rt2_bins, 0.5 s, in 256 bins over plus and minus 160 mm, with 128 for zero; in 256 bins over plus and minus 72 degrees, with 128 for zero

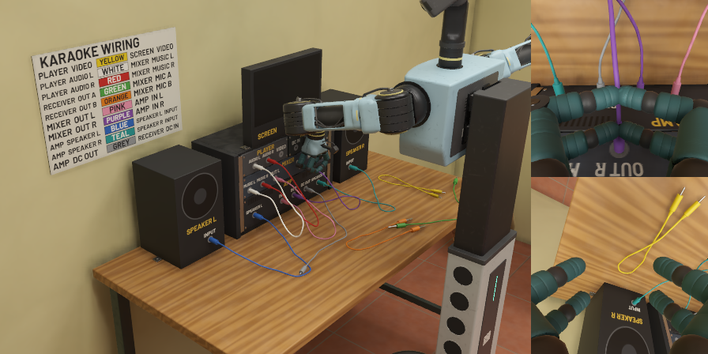R 289 -487 192, 26 15 -95, -50 87 0, 57, tips 19 -37 119, 19 37 119, -19 37 119, -19 -37 119. L 487 12 138, 6 0 -100, 2 100 0, 0, tips 19 4 108, 19 -6 108, -19 -7 109, -19 7 108. Base. Camera -711 1559 1015, 61 -67 -41, -74 -67 -1

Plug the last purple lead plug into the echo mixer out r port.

0 127 128 128 128 128 128 125 128 128 128 128 128 128 128 128 128 128 128 128 127 128 128 128 128 128 255 128 127 128 128 129 127 128 128 127 128 127 127 128 128 128
